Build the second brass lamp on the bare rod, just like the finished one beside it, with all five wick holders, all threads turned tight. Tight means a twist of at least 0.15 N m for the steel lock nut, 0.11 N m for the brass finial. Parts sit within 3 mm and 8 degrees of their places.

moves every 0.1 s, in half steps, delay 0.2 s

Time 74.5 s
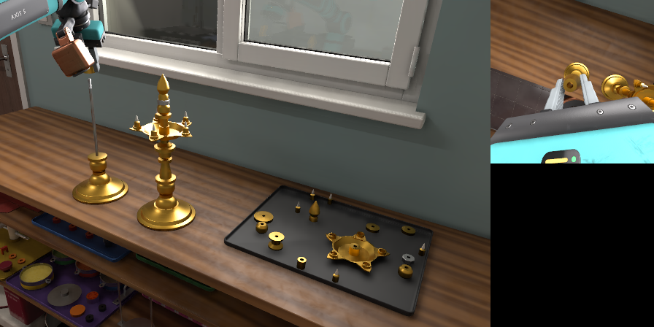C525 R400567521499591540600499504031

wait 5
R499498496
hold
hold
hold
hold
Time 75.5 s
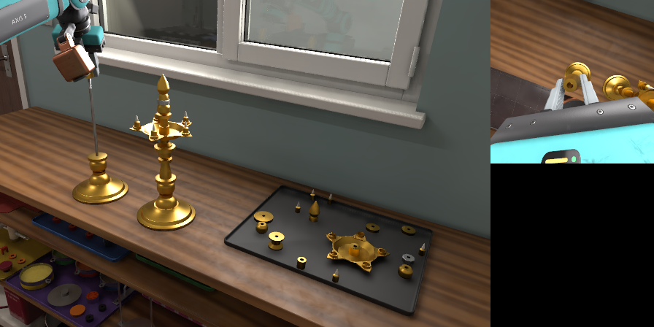C525 R401568521499592540600500504031

hold
R500498498
R500502498
R500508498
R500510498
R500510498
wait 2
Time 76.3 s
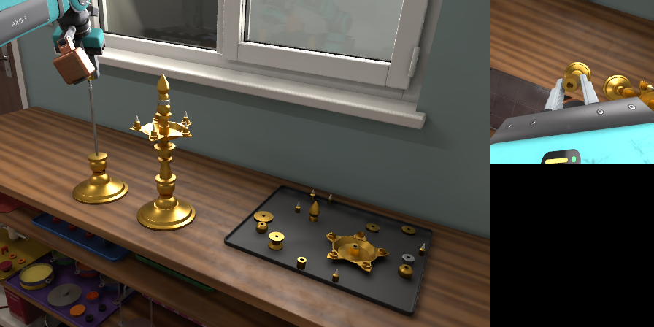C525 R401570521499592540600500504031

hold
hold
R499514496
R499534496
R499566496
R500592498500500502500
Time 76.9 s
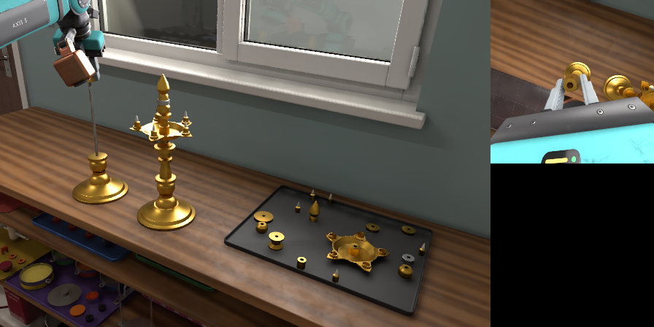C525 R401573521499592540600500504031

R500612498
R500624498
R499628496
R499632496
R499630496500500500500
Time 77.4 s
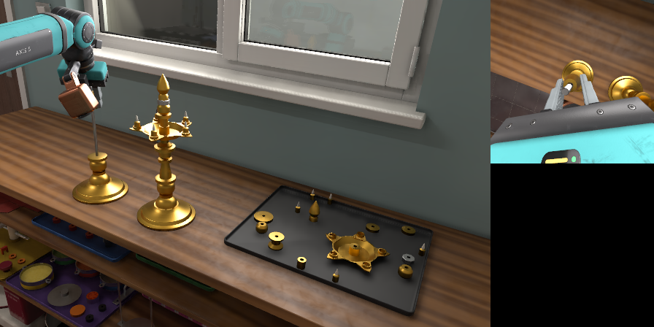C525 R401598522498591541600501504030

R499626496
R499610496
R499590496
R499562496
R499538496
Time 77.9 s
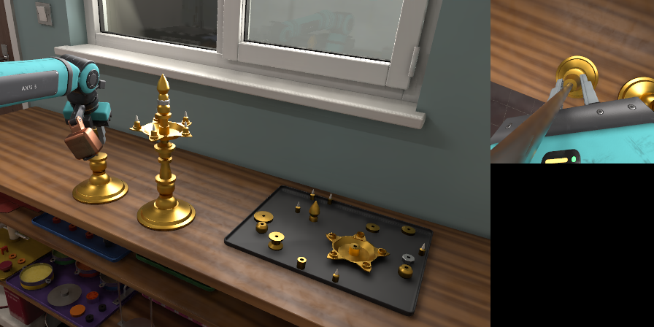C525 R401620521498591541600501504030

R500518498
hold
hold
hold
R500498498500500500516
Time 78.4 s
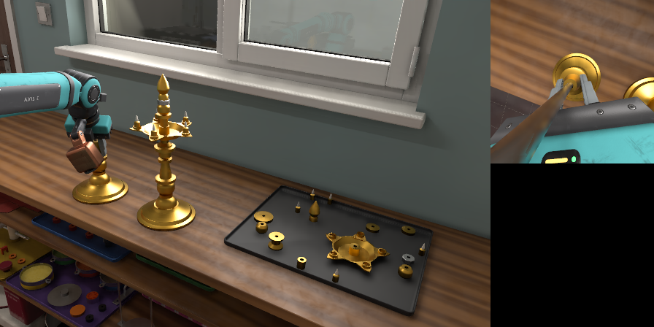C525 R401625521498591540600501504030

hold
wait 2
R500488498
R500470498
R504446497
R507426493
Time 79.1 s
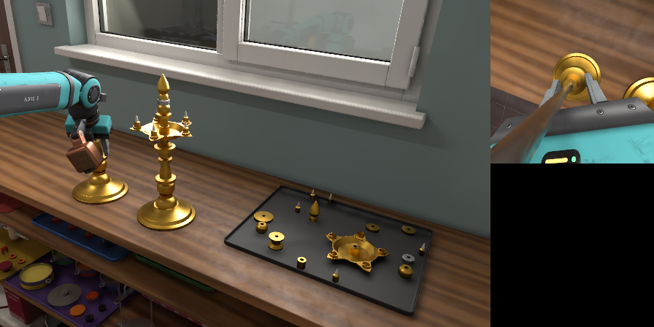C525 R401625521498591540600501504046

R513426480
R521440456
R530458424
R539472394502506500500
R546480376502510500500
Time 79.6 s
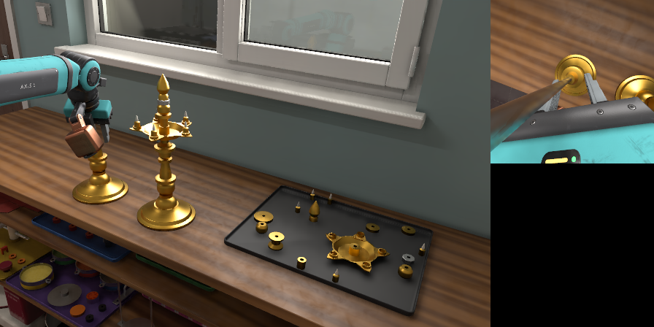C525 R404612516498591540600501504046

R554486367502516500500
R562492368502520500500
R569496368502524500500
R577500378502522500500
R585504392502520499500
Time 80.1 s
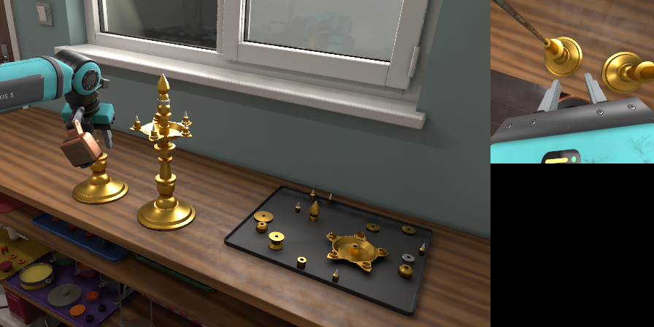C525 R413609493501591542600501496046

R597508410501516497500
R607512426499512498500
R618514438499508498500
R630516452
R640520462497502499504
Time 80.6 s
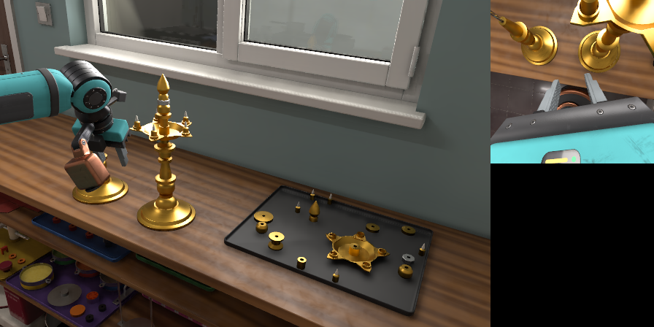C525 R431610473506590544599501485046

R645522474
R648524481497498499500
R649524488
R648524491497496499500
R649524494497496499500
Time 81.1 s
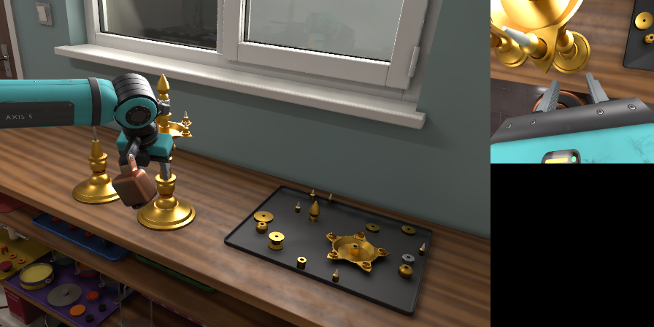C525 R459614467506590543599501484050

R649524497497496499500
R647522499499496498500
R647522501499496498500
R646520502
R646522505499496498500
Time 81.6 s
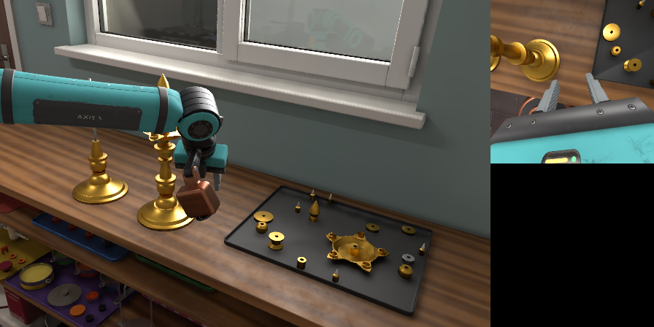C525 R492619466504591542599501488050

R644522507
R642520508499498498500
R643520511499498498500
R643520512
R643520514499498498500
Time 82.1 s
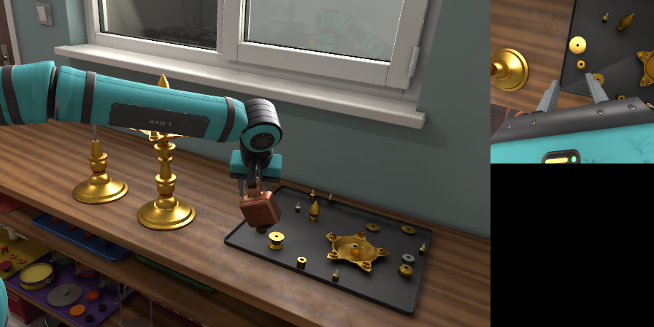C525 R519624468504591542600501490050

R641520516500498500500
R641518516
R641518517500498500500
R642518519499498498500
R640518520
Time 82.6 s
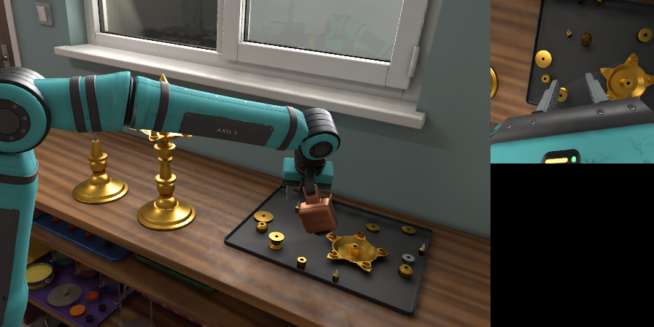C525 R549628471502591541600501492050

R640518523499498498500
R640518524
R640518524
R641520527
R641518527501498498500
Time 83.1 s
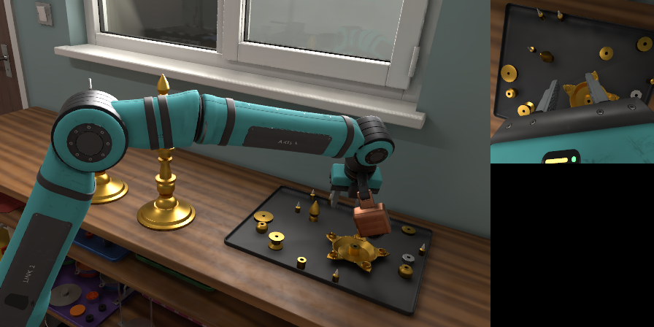C525 R581633476502592540600501494050

R639520528
R638524526
R633526526
R614530523
R590534517502498499500
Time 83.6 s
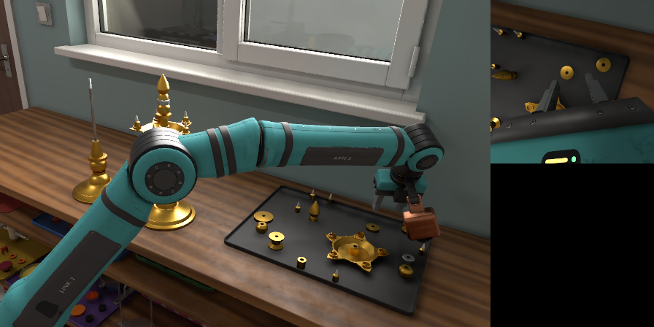C525 R607637481502592540600500495050

R553538511
R524536504
R504526501
hold
R498502499
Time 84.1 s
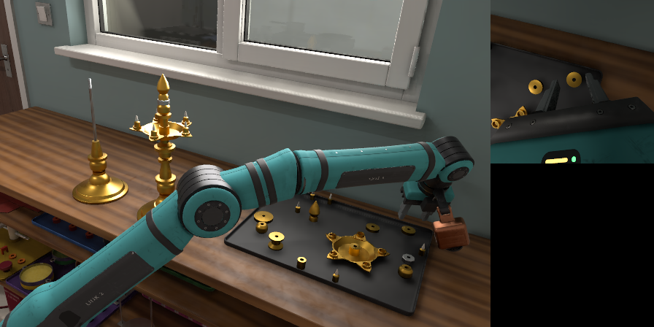C525 R622645484501591541600500496050

hold
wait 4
R496494499
hold
hold
R498510499
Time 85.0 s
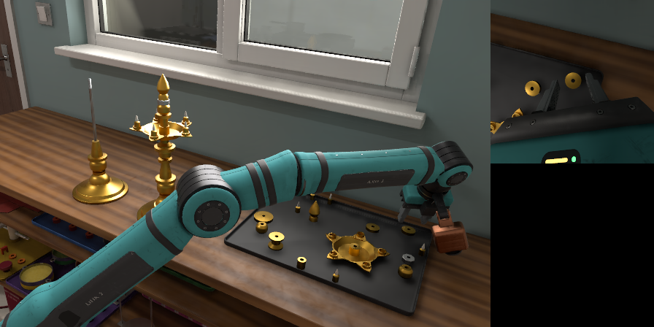C525 R622646484502591541600500496050

R498526499
R496540499498502501500
R496542499
R496530499
R498514499499500498500
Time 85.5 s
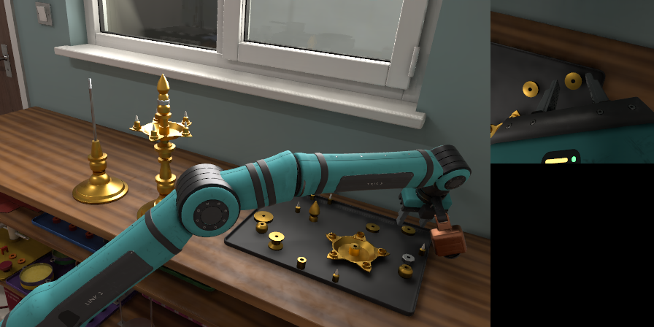C525 R621651484502591541600500495050

hold
R498496499500500500460
R498496499500500500460
R498498499500500500465
hold
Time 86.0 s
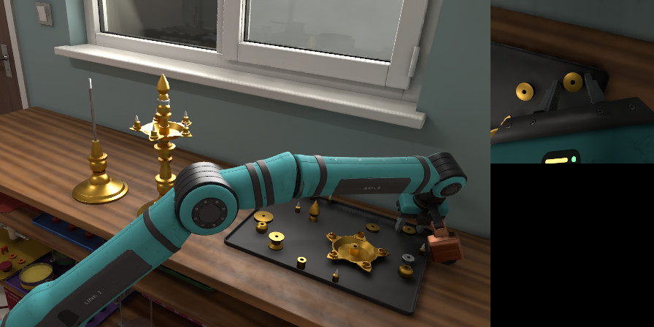C525 R621654484502592540600500495034

hold
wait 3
R498478499
R496458499
R482432501
R461418502
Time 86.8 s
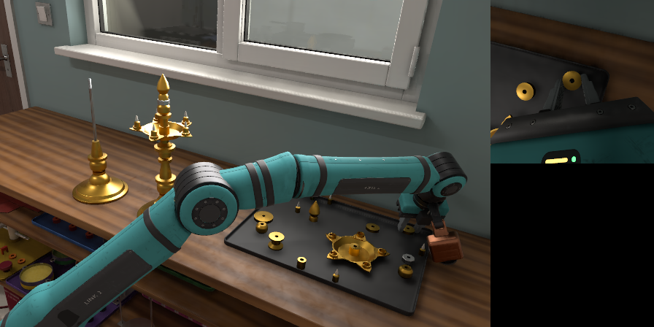C525 R621652484502592540600500495033

R429412505
R401412508
R380418509500498500500
R370424510
R366430509
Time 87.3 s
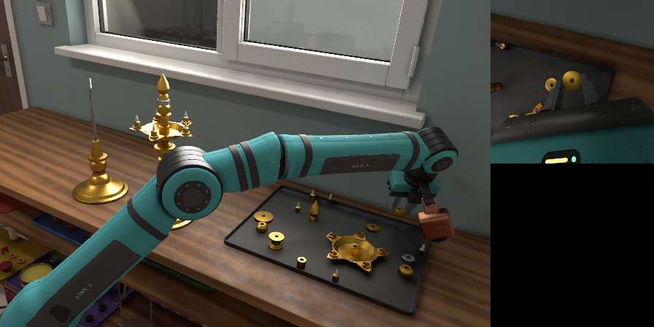C525 R607636486502591540600499495033

R364432511
R363432513500498500500
R365430513
R367430514
R366430516
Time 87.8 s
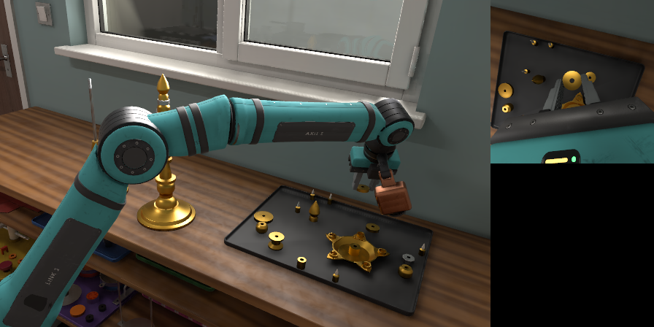C525 R580622488502591540600499496033

R367428520500498502500
R367428522
R370426523
R370426525500498500500
R370424524
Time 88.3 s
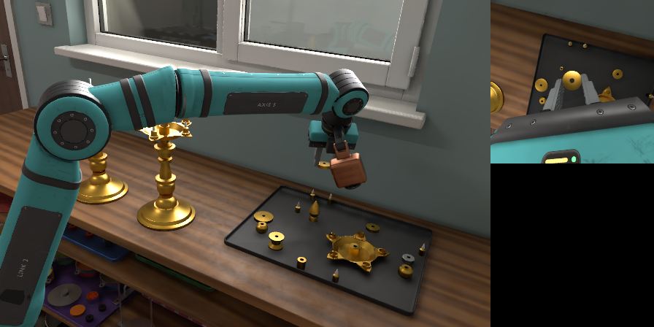C525 R554609493502591540600500497033

R370422526500496500500
R371424528
R371426527
R371428527
R369428527500498500500
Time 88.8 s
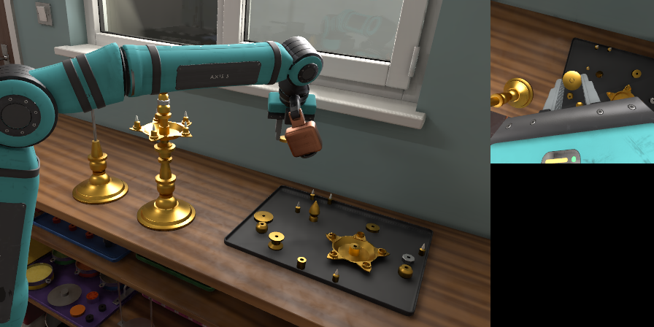C525 R525592499501592540600499498033

R369430527
R367432527
R367434526500498502500
R364438525
R364440525500496502500
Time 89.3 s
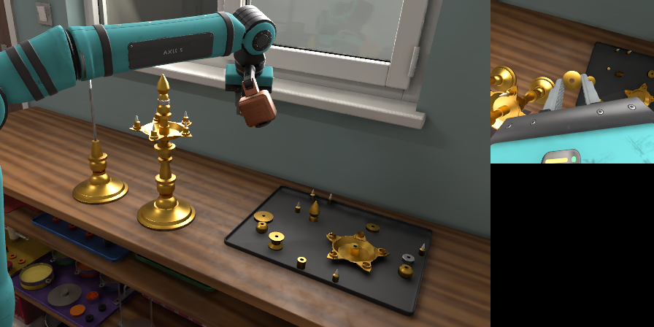C525 R501580504501592540600499499033

R362442525
R360446525
R358450524502498500500
R358456524
R356460522502496500500
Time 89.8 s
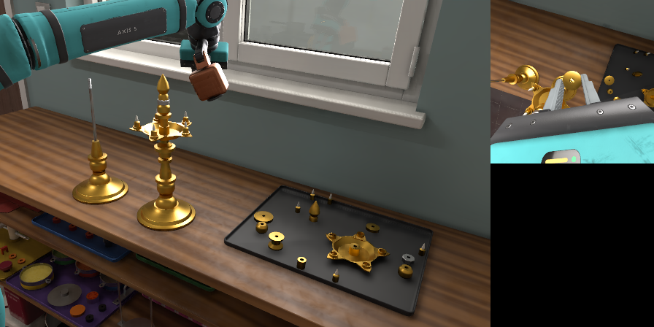C525 R470568510500592540600499500033

R356466522
R354472523
R353478522500498502500
R351484522500498502500
R351488522500496502500
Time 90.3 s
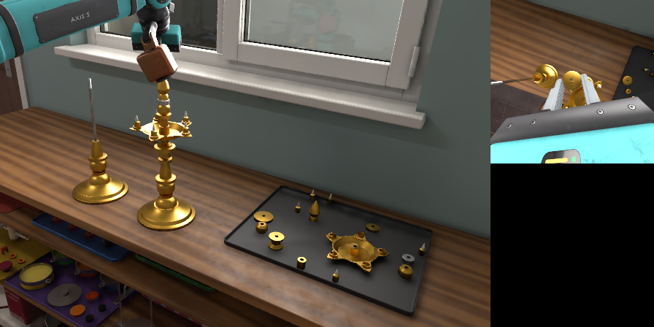C525 R444563515500592540600499501033

R351494521
R351498521
R355504519
R371508516
R397514513500496502500
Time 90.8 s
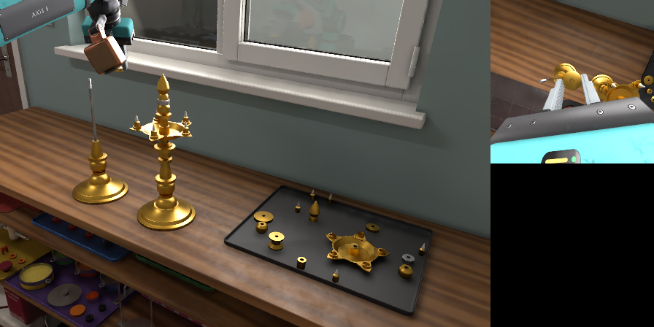C525 R414562519500592540600499503033

R434524508
R466528504
R488524500
hold
hold
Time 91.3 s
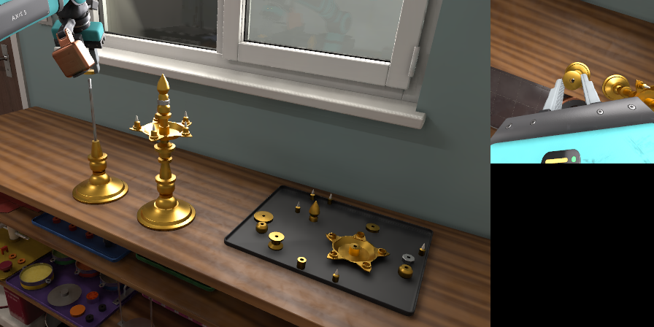C525 R400567521498592540600500504033

hold
hold
hold
hold
R502500498
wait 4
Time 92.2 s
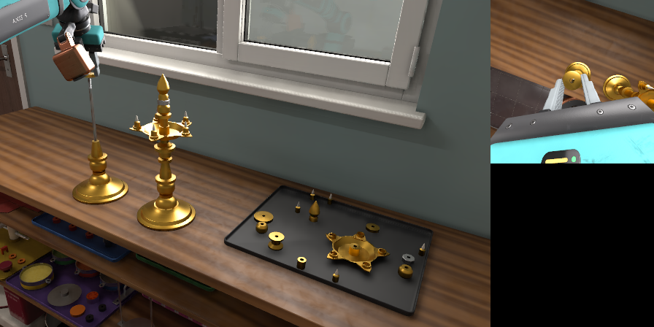C525 R401568521498592540600500504033

R499498494502500500500
R501498492
R500498490
R499500494
R499504496
R500508498
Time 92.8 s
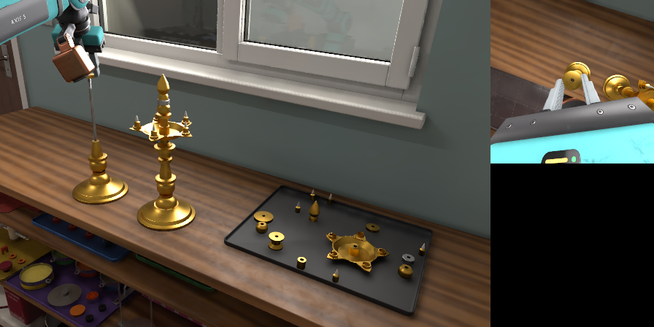C525 R401568520498591541600500504033

R500510498
R500510498
hold
hold
hold
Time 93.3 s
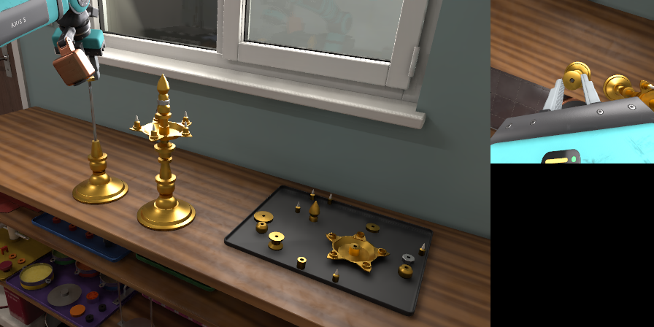C525 R401570521498591541600500504033

hold
R500514498
R500534498
R500566498
R499590496500500502500
R499612496
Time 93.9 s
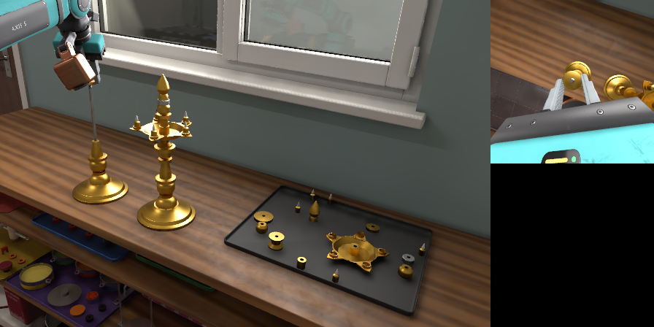C525 R401575521498591541600500504033

R499622496
R500628498
R500626498
R499610496
R499590496
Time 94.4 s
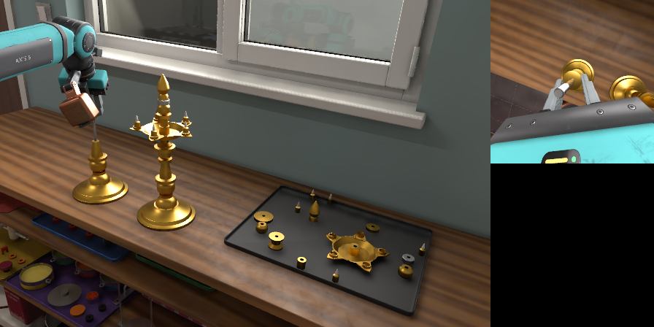C525 R401600521497591541600501504033

R499562496
R499538496
R500518498
hold
hold
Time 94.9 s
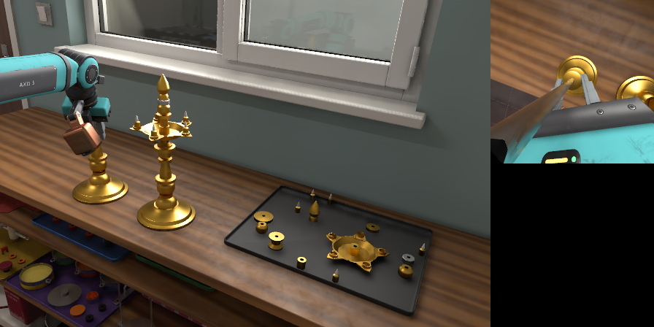C525 R401613521498591541600501504033

R500498498500500500500
hold
hold
hold
R500498498500500500517
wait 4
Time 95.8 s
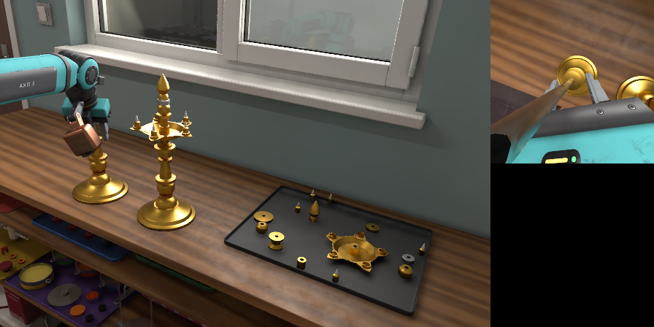C525 R401613521498591541600501504050

R503488495
R508478490
R517468469
R524468441
R533472407
R539480384500502500500
R546490370500506500500
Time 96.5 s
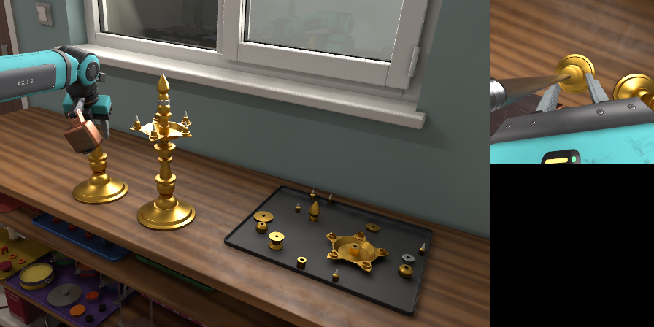C525 R403609515498591541600501504050

R550498367502508500500
R558506372502510500500
R563510377502508500500
R572514389502508498500
R578516400
